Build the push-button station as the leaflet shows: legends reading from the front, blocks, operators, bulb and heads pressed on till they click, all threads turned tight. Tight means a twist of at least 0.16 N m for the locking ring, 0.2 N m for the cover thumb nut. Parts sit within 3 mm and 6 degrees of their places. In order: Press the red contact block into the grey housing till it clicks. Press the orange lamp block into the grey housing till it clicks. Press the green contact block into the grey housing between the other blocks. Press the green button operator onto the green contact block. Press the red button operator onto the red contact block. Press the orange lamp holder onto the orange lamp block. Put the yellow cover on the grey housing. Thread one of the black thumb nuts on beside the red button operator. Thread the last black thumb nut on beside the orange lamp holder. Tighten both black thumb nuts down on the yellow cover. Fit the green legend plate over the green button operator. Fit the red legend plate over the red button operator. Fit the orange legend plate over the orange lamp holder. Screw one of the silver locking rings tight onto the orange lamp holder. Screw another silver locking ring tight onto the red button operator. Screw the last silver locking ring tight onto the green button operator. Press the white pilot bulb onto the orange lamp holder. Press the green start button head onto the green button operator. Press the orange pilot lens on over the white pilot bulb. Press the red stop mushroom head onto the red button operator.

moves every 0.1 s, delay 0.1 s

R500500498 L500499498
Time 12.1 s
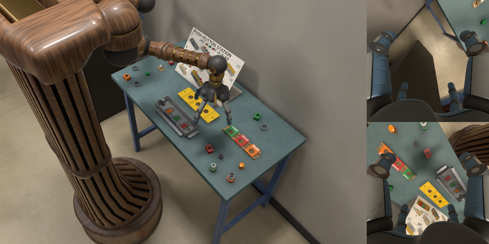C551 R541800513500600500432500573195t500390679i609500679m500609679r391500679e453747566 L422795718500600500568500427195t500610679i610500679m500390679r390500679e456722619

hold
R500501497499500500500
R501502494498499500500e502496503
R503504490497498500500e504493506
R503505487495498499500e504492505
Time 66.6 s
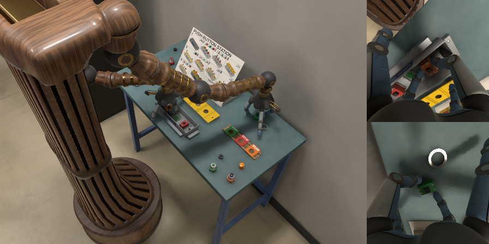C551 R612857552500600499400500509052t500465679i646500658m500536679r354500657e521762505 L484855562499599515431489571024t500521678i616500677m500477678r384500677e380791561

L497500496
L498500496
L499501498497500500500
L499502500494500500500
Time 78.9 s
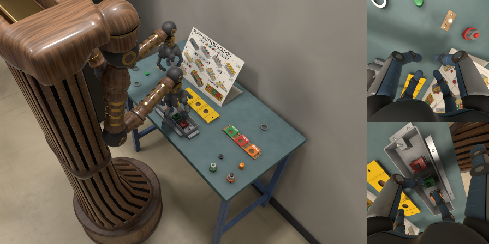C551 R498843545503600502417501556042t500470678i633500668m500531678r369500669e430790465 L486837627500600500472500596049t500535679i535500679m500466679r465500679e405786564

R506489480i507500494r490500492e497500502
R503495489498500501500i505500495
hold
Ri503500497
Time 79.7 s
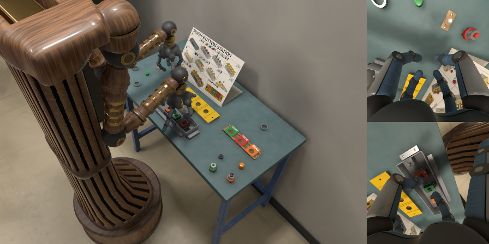C551 R501837536500600500417500556042t500469678i641500662m500531679r354500658e428790465 L486837627500600500472500596049t500535679i535500679m500466679r465500679e405786564

Rt500443505i476500514m500560504r528500517
Rt500441498i479500512m501565497r530500517
Rt500457494i485500507m501547493r522500511
Rt500475493i490500503r511500505
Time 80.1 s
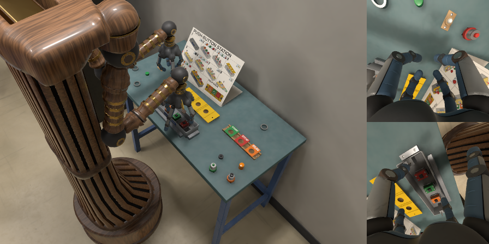C551 R501837536500600500417500556151t500415686i620500676m500585685r379500674e428790465 L486837627500600500472500596049t500535679i535500679m500466679r465500679e405786564

Rt500487496
hold
Rt500498499
R500500497t500507500i497500500m500498499r503500500 L498500501500501500500
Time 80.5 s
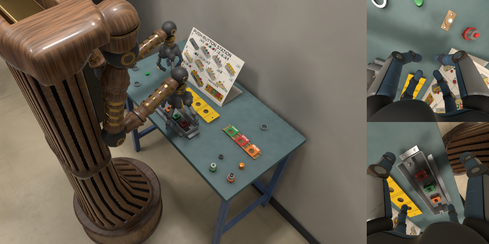C551 R501837536500600500417500556195t500389679i610500679m500609680r390500679e428790465 L486837627500600500472500596049t500535679i535500679m500466679r465500679e405786564

R503500487500502500500t500513500i492500500m500492499r509500500 L492501511500503500500e502499501
R508501474501504500500t500512500i488500500m500489499r512500500 L485502523500505499500e502499505
R512502461501506499500t500509500i489500500m500489500r511500500 L479503535500506499500
R515502452500509499500t500506500i489500500m500488500r511500500 L477505545500505500500
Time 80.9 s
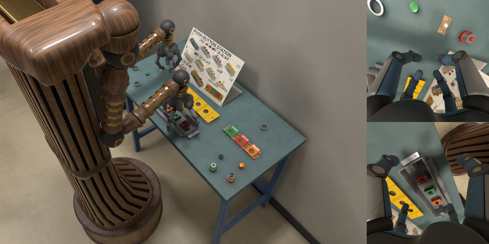C551 R503837530500600500419500558182t500400679i602500679m500602679r398500679e426789464 L483838633500600500476500597049t500535679i535500679m500466679r465500679e405786565

R517502447499511500500t500505500i489500500m500488500r511500500e492496489 L488506551
R519502446499512500500t500505500i489500500m500488500r511500500e496497488 L502506552
R519503446499513500500t500506500i489500500m500488500r511500500e498498487 L516505545
R519503445499514500500t500507500i489500500m500488500r511500500e498499492 L523503534
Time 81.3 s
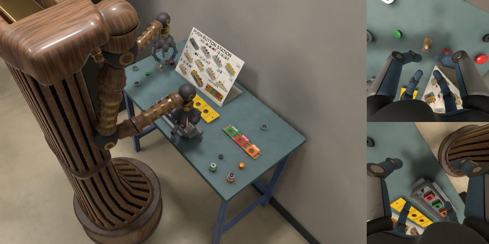C551 R511838508500600500429500570160t500408679i588500679m500587679r412500679e421787459 L478840654500600498481501598049t500535679i535500679m500466679r465500679e414782574

R518503445499514500500t500508500i489500500m500488500r511500500e501499492 L521501523
R517502445499514499500t500508500i489500500m500488500r511500500e503500493 L514500514
R517502445500513499500t500509500i488500500m500488500r512500500 L506499506
R517502446500513499500t500509500i488500500m500488500r512500500
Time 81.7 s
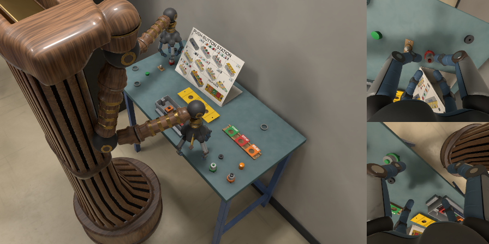C551 R520840483500600500446500584137t500417679i575500679m500573679r425500679e421786455 L487842666499600499481501598049t500535679i535500679m500466679r465500679e426774582

R517502446499513500500t500509500i488500500m500488500r512500500
R518502448498512500500t500509500i488500500m500488500r512500500
R516502453499509499500t500511500i488500500m500488500r512500500
R513501460499507499500t500512500i488500500m500488500r512500500
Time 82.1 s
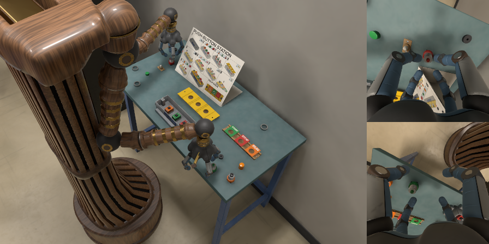C551 R529841459499600501463499593111t500428679i561500679m500559679r439500679e426788459 L487842666500600500481500598049t500535679i535500679m500466679r465500679e426774582

R509501471499505499500t500512500i487500500m500488500r513500500
R505500482498503500500t500512500i487500500m500488500r513500500
R502499492t500513500i487500500m500488500r513500500
Rt500513500i488500500m500493500r512500500
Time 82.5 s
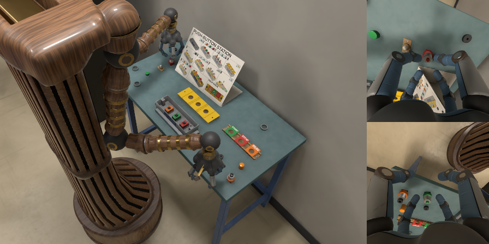C551 R533842445500600501471499596083t500443679i546500679m500545679r454500679e432790461 L487842666500600500481500598049t500535679i535500679m500466679r465500679e426774582

R499499500t500513500i494500500m500494500r506500500
R499499500500500499500t500513500i496500500m500496500r504500500
Rt500503499i494500498m500494498r506500498
Rt500507497i486500495m500486495r514500495
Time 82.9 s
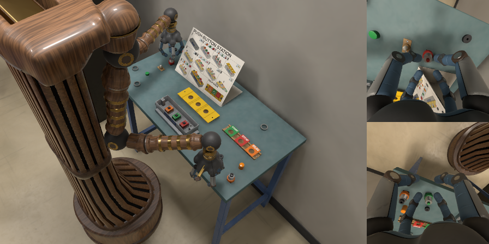C551 R534842445500600500471500596058t500459679i536500679m500537679r464500679e432790461 L487842666500600500481500598049t500535679i535500679m500466679r465500679e426774582

Rt500501500i499500500m500499500r501500500
Rt500507498i495500498m500495498r505500498
Rt500510497i491500496m500491496r509500496
Rt500499500i504500501m500504501r496500501
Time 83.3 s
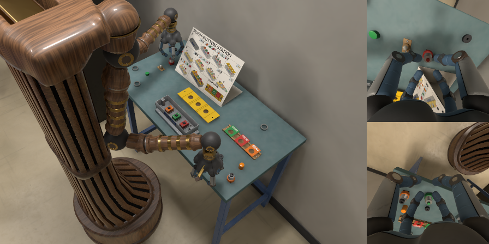C551 R534842445500600500471500596046t500464678i530500677m500530677r470500677e432790461 L487842666500600500481500598049t500535679i535500679m500466679r465500679e426774582

R498499500t500497502i508500503m500508503r492500503
hold
R498499501 L498500500
hold
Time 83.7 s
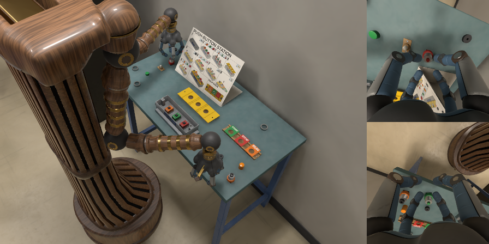C551 R534842445500600500471500596049t500465678i533500678m500533678r467500678e432790461 L487842666500600500481500598049t500535679i535500679m500466679r465500679e426774582

hold
hold
R504499511
R511499523500499500500
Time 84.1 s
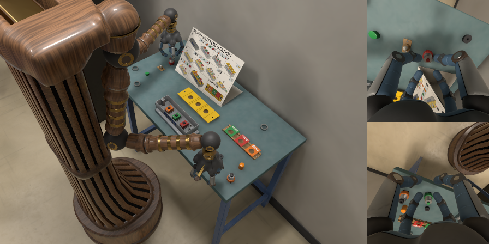C551 R534842445500600500471500596050t500465679i534500679m500535679r466500679e432790461 L487842666500600500481500598049t500535679i535500679m500466679r465500679e426774582

R515499530
R516500532500499500500
R514504531
R513509528
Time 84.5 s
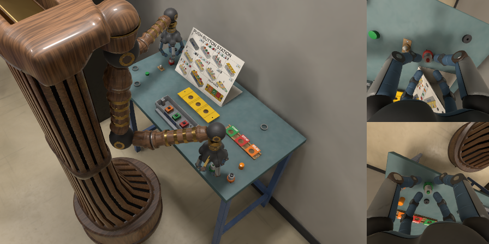C551 R541843459500600500470500595050t500465679i534500679m500535679r466500679e437791463 L487842666500600500481500598049t500535679i535500679m500466679r465500679e426774582

R508516518
R502522508
R499519502
R499512500
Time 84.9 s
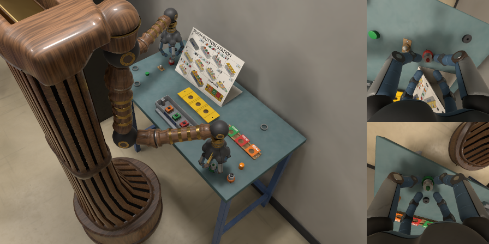C551 R544851466499600500469500595050t500465679i534500679m500535679r466500679e441791465 L487842666500600500481500598049t500535679i535500679m500466679r465500679e426774582

R499505500
R498501500
hold
hold
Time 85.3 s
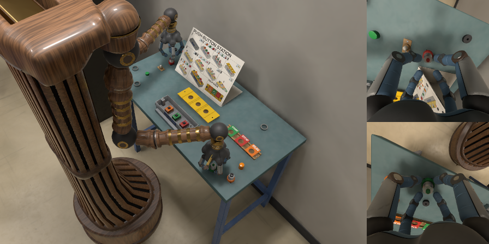C551 R544853466500600500469500595050t500465679i534500679m500535679r466500679e440791464 L487842666500600500481500598049t500535679i535500679m500466679r465500679e426774582

Rt500502500i497500500m500498500r503500500
Rt500504500i495500500m500496500r505500500
R499499500t500504500i495500500r505500500
Rt500504500i495500500m500495500r505500500
Rt500504500i495500500m500495500r505500500
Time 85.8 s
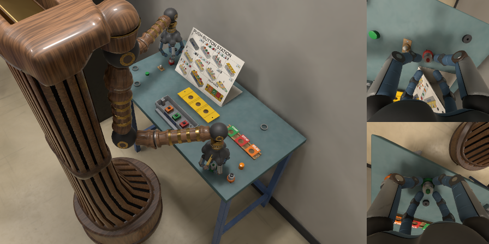C551 R544853466500600500470500595043t500469679i530500679m500531679r470500679e440791464 L487842666500600500481500598049t500535679i535500679m500466679r465500679e426774582

Rt500504500i495500500r505500500
Rt500504500i495500500m500495500r505500500
Rt500504500i495500500m500495500r505500500
Rt500504500i494500500m500495500r506500500
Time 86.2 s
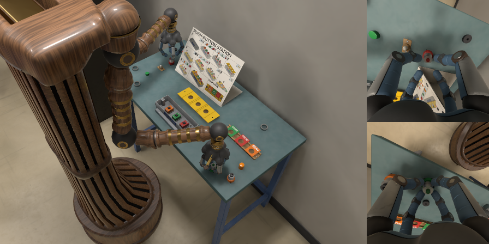C551 R544853466500600500470500595033t500474679i525500679m500526679r475500679e440791464 L487842666500600500481500598049t500535679i535500679m500466679r465500679e426774582

R499498500t500504500i494500500m500495500r506500500
R499493500t500504500i499500499m500495500r501500499
R499486500t500501500i496500498m500498499r504500498
R498475501500501500500t500506496i487500493m500490494r513500493
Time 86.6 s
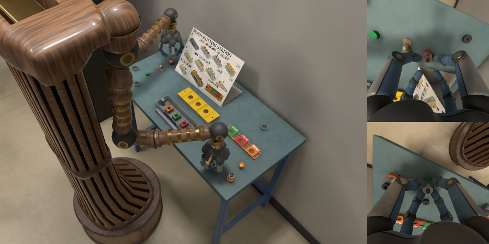C551 R544851466500600500470500595026t500477679i523500680m500523680r477500680e440791464 L487842666500600500481500598049t500535679i535500679m500466679r465500679e426774582

R496466504500502500500t500512493i478500488m500482489r522500488
R490463517500504500500t500516491i473500485m500477486r526500485
R482466531500505501500t500515492i474500485
R475478542500506501500
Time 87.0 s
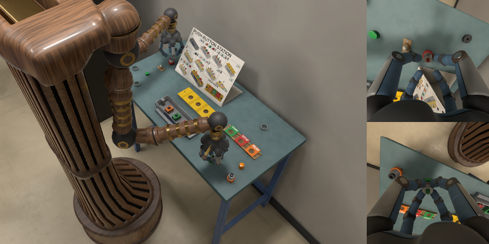C551 R541837471501600500474500597023t500478678i521500679m500521678r479500679e440791464 L487842666500600500481500598049t500535679i535500679m500466679r465500679e426774582

R471490548500506501500
R470497551500507501500m500479488
R470500551501508500500 L499499500
R470500551501507500500e491498501
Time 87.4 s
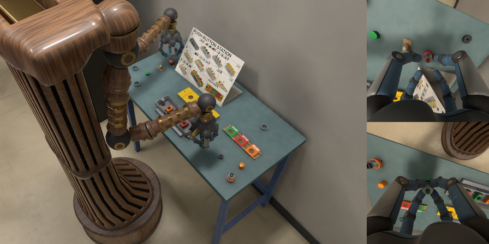C551 R529833492501600499484501599023t500478678i521500679m500521678r479500679e434790462 L487842666500600500481500598049t500535679i535500679m500466679r465500679e426774582

R470500551501507501500
R471500551501508501500
R470500550501508501500
R470500550501507501500
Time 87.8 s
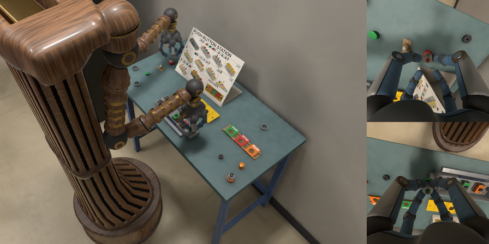C551 R517833514500600499496501600023t500478678i521500679m500521678r479500679e431790462 L487842667500600500481500598049t500535679i535500679m500466679r465500679e426774582

R471500550501507500500
R471500550501506500500
R472501548501505501500
R475503542501505501500
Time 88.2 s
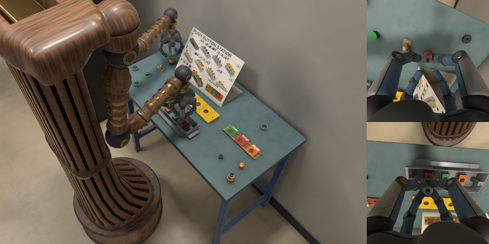C551 R504833537500600499507501600023t500478678i521500679m500521678r479500679e433790464 L487842667500600500481500598049t500535679i535500679m500466679r465500679e426774582

R480505535501504500500
R487510521501502500500
R494511508
R497507501
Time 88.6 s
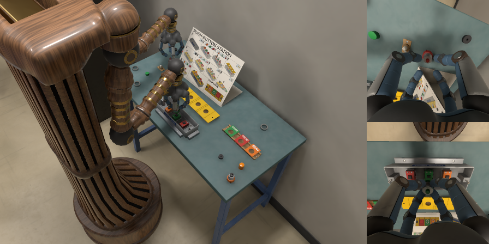C551 R497837549500600499512501599023t500478678i521500679m500521678r479500679e437791468 L487842667500600500481500598049t500535679i535500679m500466679r465500679e426774582

hold
hold
hold
hold
hold
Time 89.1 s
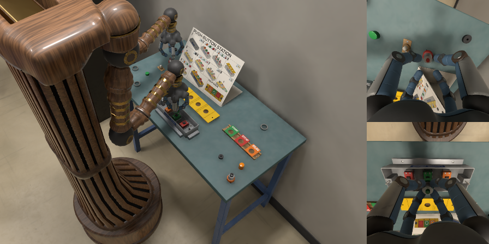C551 R496838550500600500512500599023t500478678i521500679m500521678r479500679e436791467 L487842667500600500481500598049t500535679i535500679m500466679r465500679e426774582

R500500499500501500500
hold
R499499500
hold
R499500499 L499501499
R500507498501499500500 L498509500500499500500
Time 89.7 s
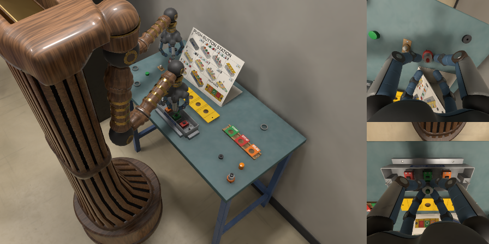C551 R497838550500600500513500599023t500478678i521500679m500521678r479500679e437791467 L487842667500600500481500598049t500535679i535500679m500466679r465500679e426774582

R500514498501498500500 L497517500500498500500
R500514499 L497519499
R499510499 L499516499
R499508499 L499513499
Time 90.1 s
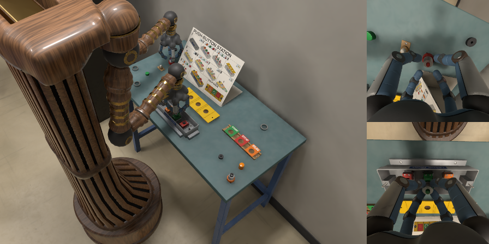C551 R497843549500600500511500599023t500478678i521500679m500521678r479500679e436791466 L486848667500600499479500598049t500535679i535500679m500466679r465500679e425775582

R499507499 L499509499
R499507499 L499504499
R499507499
R499508499
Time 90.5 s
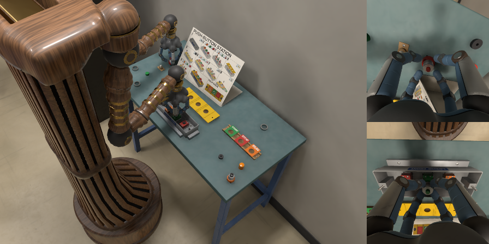C551 R497846549500600501511500599023t500478678i521500679m500521678r479500679e435791466 L486853667500600500479500598049t500535679i535500679m500466679r465500679e425775583

R500509499
hold
hold
R500505499
